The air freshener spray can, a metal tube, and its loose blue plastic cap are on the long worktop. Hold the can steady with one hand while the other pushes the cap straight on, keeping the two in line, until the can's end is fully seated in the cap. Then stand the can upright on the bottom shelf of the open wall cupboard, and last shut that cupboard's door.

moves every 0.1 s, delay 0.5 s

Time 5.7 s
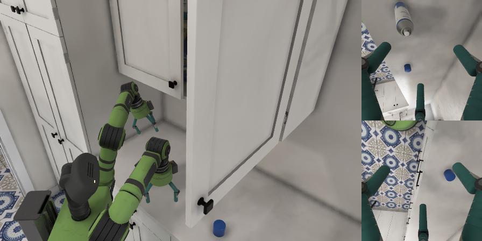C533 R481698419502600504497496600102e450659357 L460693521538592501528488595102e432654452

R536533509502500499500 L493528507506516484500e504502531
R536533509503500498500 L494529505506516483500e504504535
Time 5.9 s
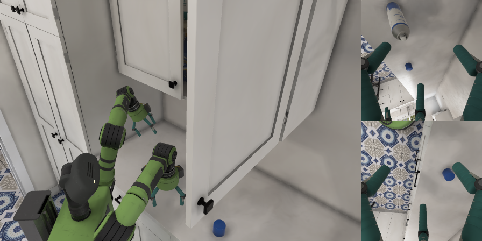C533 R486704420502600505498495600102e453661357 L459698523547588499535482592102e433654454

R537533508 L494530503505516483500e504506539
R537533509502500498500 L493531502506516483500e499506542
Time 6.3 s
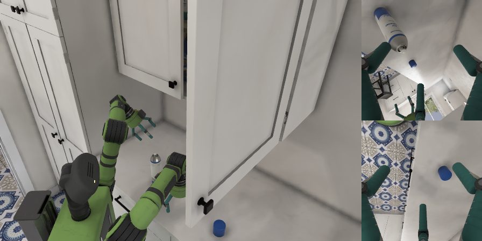C533 R499715423504600507498493600102e460667359 L457707527563577493547468582102e434654461

R535533509502500498500 L495535496506515482500e487511547
R535533509503500499500 L495536494506515482500e489515549
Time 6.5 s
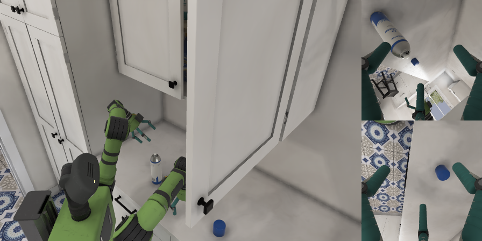C533 R505721424505599509498491600102e464670360 L456712528570571489551461576102e434654467

R533533509503501499500 L496537493506514482500e486519550
R533533509502501498500 L497538491506514481500e486524551
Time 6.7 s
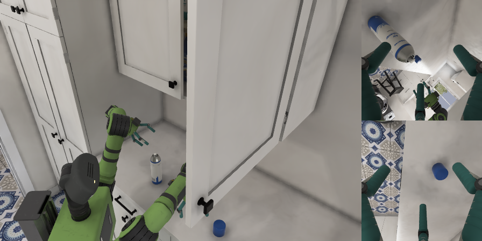C533 R511726426505599510498490600102e467674362 L455717528575564485554453570102e435655474

R531533509502500498500 L498539490507513481500e489529551
R529532508502500498500 L499539489507512481500e488532548
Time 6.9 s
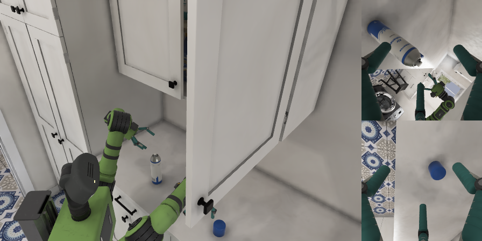C533 R517732427506599511498489599102e470678365 L454723528580556479555445563102e434657481

R526529507 L499537489506510483500e492534544
R520524505 L500530490505508486500e495531534
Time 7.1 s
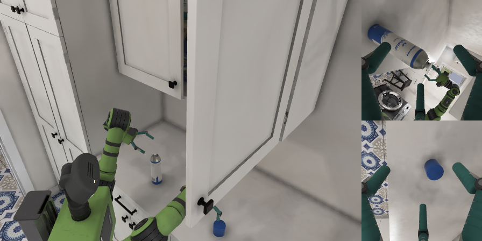C533 R523738429507599513498488599102e473682368 L453729527584548474553437557102e431659490

R514517504501500499500 L500522493504505490500e499524524
L500512496e501515513
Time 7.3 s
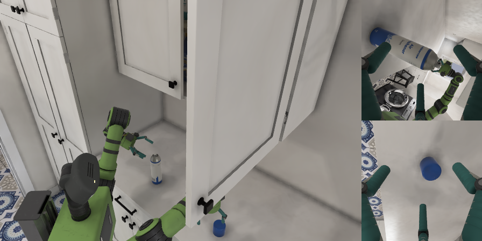C533 R529743430507599514498486599102e476688371 L453736525586539469550429550102e429662498

R504504500 L499505497501501498500
hold
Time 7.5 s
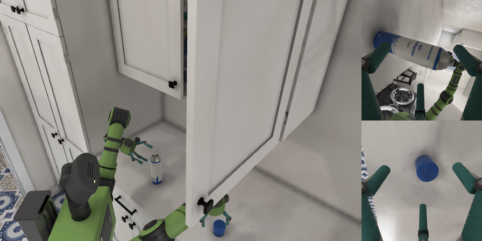C533 R534749432508599515498485599102e478693374 L452742523588531464545422544102e427668507

L500500499
hold
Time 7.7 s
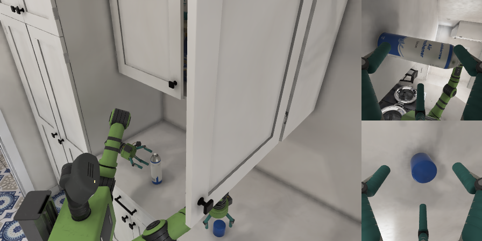C533 R537753433508599515498485599102e479698377 L453748522589524461540417540102e426674514

hold
hold
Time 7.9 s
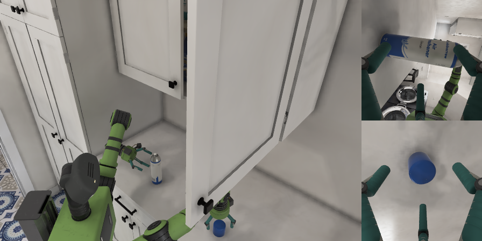C533 R538754433509598516498485599102e480701379 L453750521589522460538416538102e426677517

R500504501 L505501499
R501510502 L512501498
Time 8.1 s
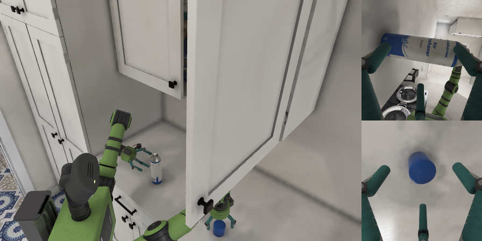C533 R538755433509598516498484599102e480701379 L452750521589522460538416538102e426677517

R502519503 L521504494
R503526503 L528506489
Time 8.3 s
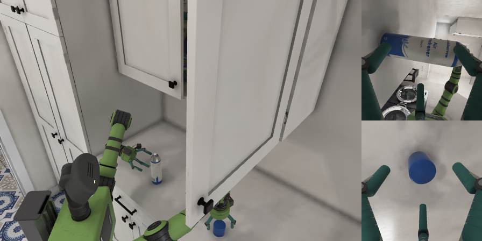C533 R538755433509598516498484599102e480701379 L452750521589522460538416538102e426677517

R503529504 L532508486
R502528504 L532508485
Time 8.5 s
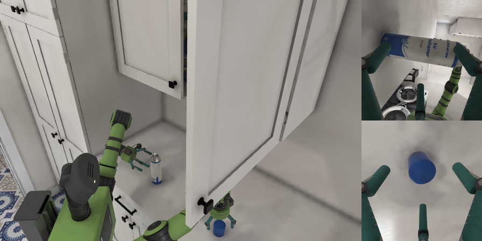C533 R538755433509598516498484599102e480701379 L453750521589522460538416538102e426677517

R502523503 L527506488
R502517502 L520505491e512501496
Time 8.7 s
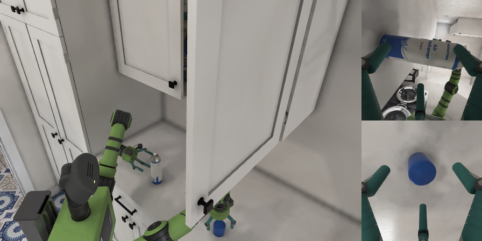C533 R538756433509598516498484599102e480701379 L454750520589522460538416538102e427677517

R501510502 L511503495e511501497
L505501497
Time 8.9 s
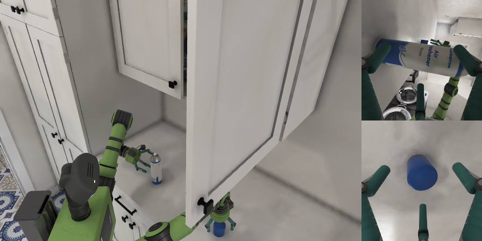C533 R539761434509598516498485599102e481704379 L460751518589522460538416538102e428677516

hold
R500500500500500500460 L500500500500500500460
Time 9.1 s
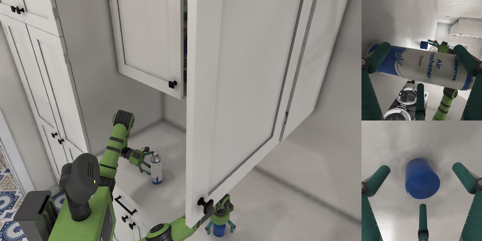C533 R539765434509598516498485599102e481706380 L464752516589522460538416538102e430676515

R500500500500500500460 L500500500500500500460
R500500500500500500460 L500500500500500500460
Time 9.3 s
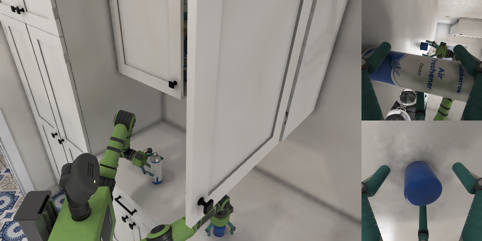C533 R540769435509598516498485599102e482708380 L469753514589522460538416538102e431676514

R500500500500500500460 L500500500500500500460
R500500500500500500460 L500500500500500500490
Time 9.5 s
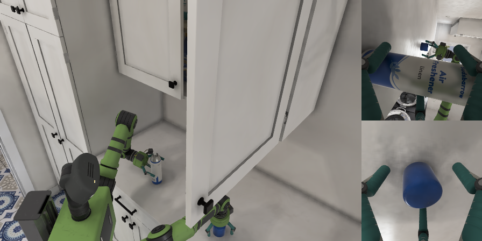C533 R540769435509598516498485599102e482709381 L469753514589522460538416538102e433676514

R500501500500500500490 L500500500500500500490
R499500500500500500490 L500499500500501500490
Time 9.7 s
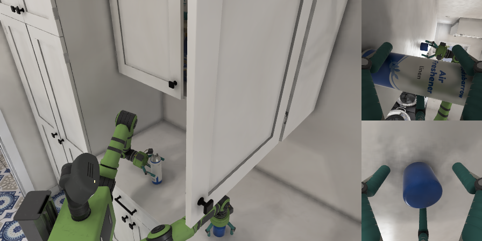C533 R540769435509598516498484599099e482709381 L469753514589522460538416538091e433676514

R497493500501500500490 L501498498501502500500
R494483501501500501490 L502495496501504501500
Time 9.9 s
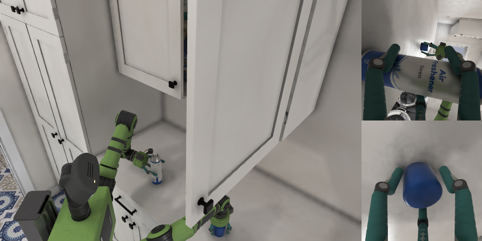C533 R540769435509598516498484599058e482709381 L469753514589522460538416538078e433676514

R489466503502499501500 L503491491502507501500
R482454506502498502500 L504488486503510502500
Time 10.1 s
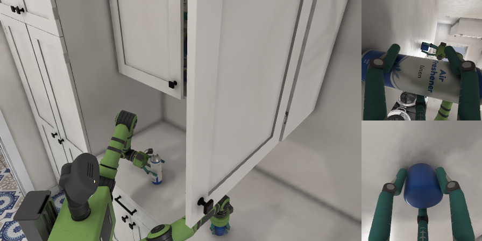C533 R540769435509598516498485599053e482709381 L469753514589522460538416538078e433676514

R475446509502498502500 L506488481503512502500
R470443512502498502500 L508489476504513502500
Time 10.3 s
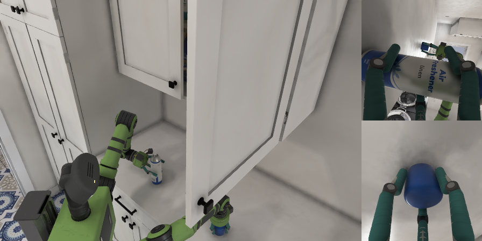C533 R540769435509598515498485599053e482709381 L469753514589522459538416538078e433676514

R466443514502499502500 L510491472504513502500
R463444515502498502500 L511493468504513502500
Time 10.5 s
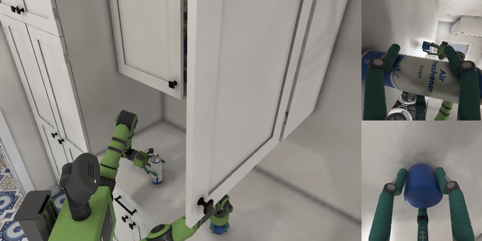C533 R539766435509598516498484599053e482707380 L470753513588523458540415536078e433676513

R460446517502498502500 L512495464504513502500
R457449519502498503500 L513496462504513503500
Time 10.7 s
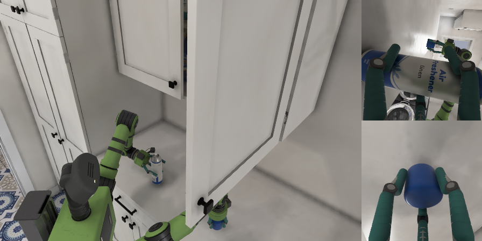C533 R536758437508598518497482598053e481703379 L470751511585525453543415532078e435674511

R455452521502498503500 L515496459504514503500
R452455522503498503500 L516497457504514503500
